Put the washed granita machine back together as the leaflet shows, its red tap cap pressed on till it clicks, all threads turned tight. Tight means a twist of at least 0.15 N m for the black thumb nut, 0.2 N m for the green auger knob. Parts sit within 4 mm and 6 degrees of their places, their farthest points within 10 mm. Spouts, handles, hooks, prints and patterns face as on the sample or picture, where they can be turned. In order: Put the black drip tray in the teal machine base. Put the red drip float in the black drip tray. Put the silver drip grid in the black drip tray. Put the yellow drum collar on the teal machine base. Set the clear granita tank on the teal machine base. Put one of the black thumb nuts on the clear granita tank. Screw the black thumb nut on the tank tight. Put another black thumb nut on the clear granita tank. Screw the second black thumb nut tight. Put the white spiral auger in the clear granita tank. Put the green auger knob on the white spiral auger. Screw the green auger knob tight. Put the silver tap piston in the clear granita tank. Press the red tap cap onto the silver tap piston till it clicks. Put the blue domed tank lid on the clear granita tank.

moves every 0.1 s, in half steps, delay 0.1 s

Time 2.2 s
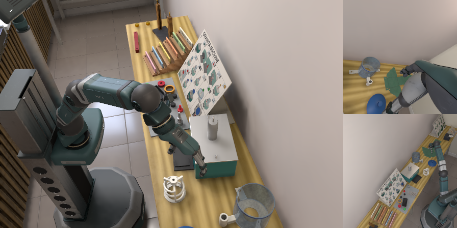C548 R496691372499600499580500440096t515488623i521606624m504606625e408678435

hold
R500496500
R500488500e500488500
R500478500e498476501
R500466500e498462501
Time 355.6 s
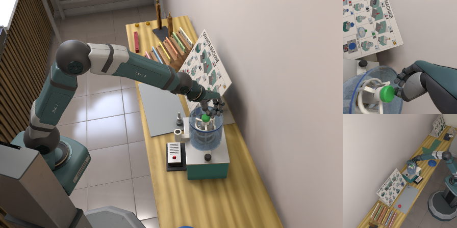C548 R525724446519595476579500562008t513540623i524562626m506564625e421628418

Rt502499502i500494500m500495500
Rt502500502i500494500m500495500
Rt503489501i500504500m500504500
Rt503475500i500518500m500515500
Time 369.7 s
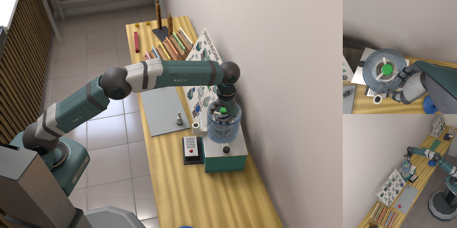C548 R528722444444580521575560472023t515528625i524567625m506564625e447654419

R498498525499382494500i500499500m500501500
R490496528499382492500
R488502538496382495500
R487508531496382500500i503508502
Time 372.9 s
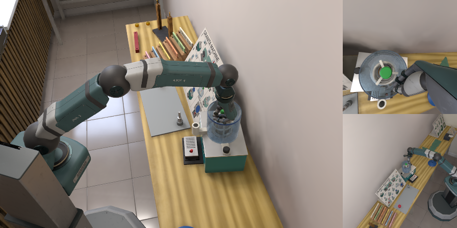C548 R528724444456580541559560446000t516542625i524552625m506550625e445651419

R474504485501616502500t500503498
R475504491501616502500i500499499
R478502500501610502500t500505499i500498500m500499500
R480502504501596502500t500505499i500498500
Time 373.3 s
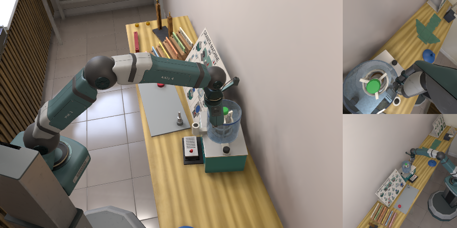C548 R525724443500580560501560420000t516541624i524551625m506549624e437641417

R488502503500560500500
Rt500504499i499499499m500500499
Rm500501500
Rm500501500
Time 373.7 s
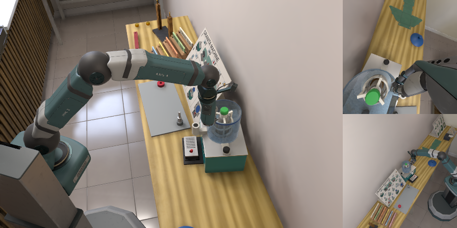C548 R524724443522579557473561425000t515541625i524550625m506549624e434638418

Rt500505498i500499499m500499500
hold
Ri500499500
R497500499t500500499i500503501m500504501
R497496499t500498500i500504501m500506501
R497488499t500483500i501517501m501517501
R497476499500494500500t499479500i500522500m500523501
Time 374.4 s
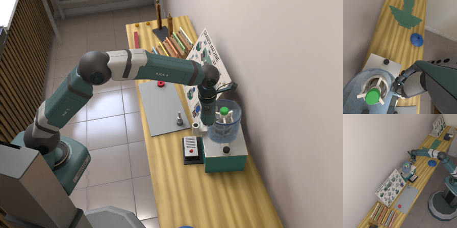C548 R524724443521580557473561425000t516541624i524551625m506551624e434638418

R497456497500478496500i500523500m500522500
R503442497502460488500t500490500i499518499m500512500
R507440501499440483500i499505500m500503500
R508444503498424479500i500499500
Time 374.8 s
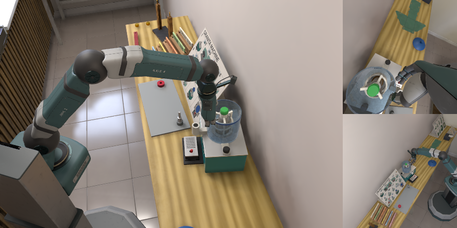C548 R523716443516579560486562422038t515521624i524575625m506574625e431635417

R506454504493414475500
R507464506490408472500
R505476507485406470500i500499500
R506484508480406469500
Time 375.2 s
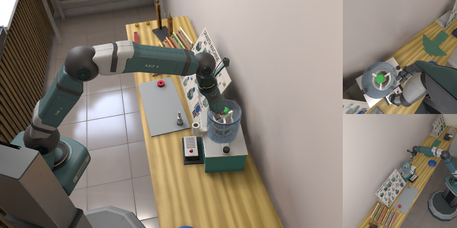C548 R524705444491581557549554432039t515520625i524574625m507574625e425630415

R504492509476408469500
R503498512471408469500
R499506513469410468500
R497512514466412467500
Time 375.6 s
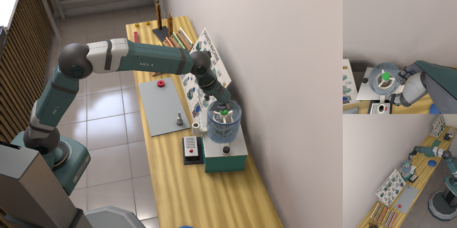C548 R524705445480593531592529473039t515520625i524574625m507574625e422628415

R497522512464416467500
R497530512462418466500
R495540513460424467500
R492550512461430469500
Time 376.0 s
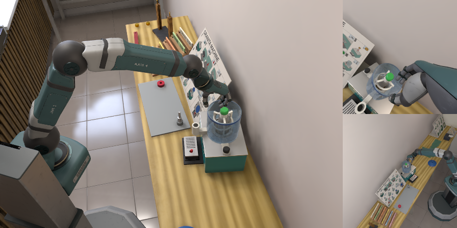C548 R524709446492600501598508521039t515520625i524574625m507574625e420626415

R493558509467444475500
R496560506474460481500
R497550503485476489500
R498536501493488494500t500506500i500496500m500495500
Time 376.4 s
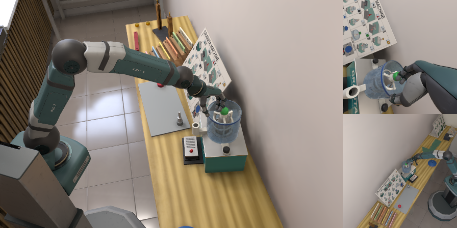C548 R524720446515596478582500558039t515520625i524574625m507574625e420627417

R498518501
R498508501i500496500m500495500
Rt500505500i500496500m500495500
Rt500505500i500496500m500496500
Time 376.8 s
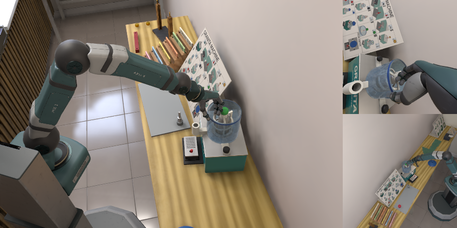C548 R524725447520595476579499562029t515525625i524570625m506568625e421628418

Rt500505500i500496500m500496500
Rt500505500i500496500m500495500
Rt500502500i500496500m500495500
R502500499500500500500t500499499i500496500m500496500
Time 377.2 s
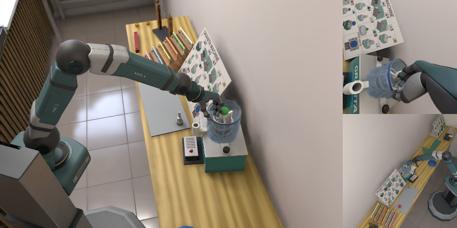C548 R524725447519595476579500562020t516530625i524565625m506563625e421628418

Ri500495500m500495500
Ri500495500m500495500
Ri500495500m500495500
Ri500495500m500495500
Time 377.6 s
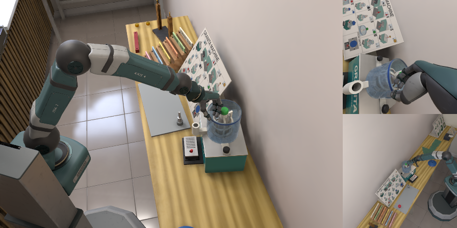C548 R524725446519595476579500562015t516529624i524560625m506558625e421628418

Rt500499500i500495500m500495500
Ri500495500m500496500
Ri500495500m500497500
Rt500509498i499496498m500497498
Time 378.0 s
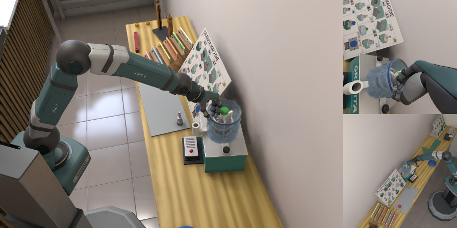C548 R524725446519595476579500562010t516528624i524554626m506552625e421628418

Rt500505501i500497500m500499500
R500500500503506503500t500505501i500499500
R502498499512518508500t500505499i499498499m500498499
R504500498518526512500
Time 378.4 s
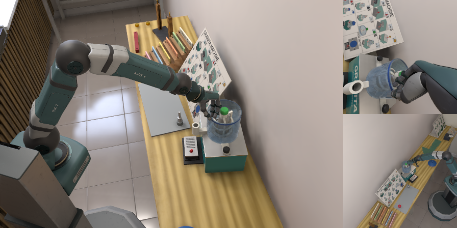C548 R524725446518596477580500561005t515531625i524551626m506550625e421628418

R504502498520530511500t501508498i499496499m500495499
R504500498520530511500
R504498498519530509500
R504500498516524506500
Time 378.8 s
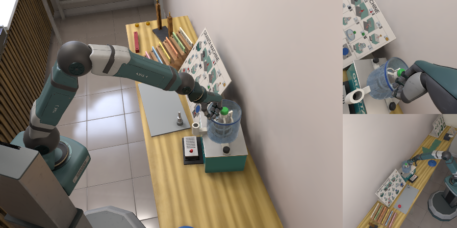C548 R524725446507599487590500544000t513533624i523547624m507546624e422628417

hold
R503502501503504501500
hold
hold
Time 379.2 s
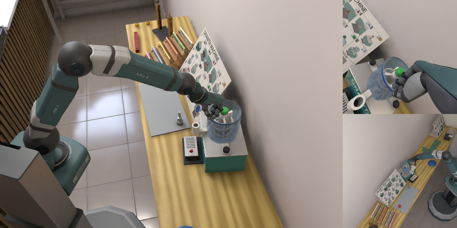C548 R524725446502600494594500534000t513533624i523546624m507546624e423629417

hold
R501500502t501503499
Rt500499500m500499500
Rt500498500i500502500m500502500
R501500502497496499500t500496500i500505500m500505500
R499500503489482494500t501490500i501516501m501517501
R498500505478466490500t502480500i501521502m500521501
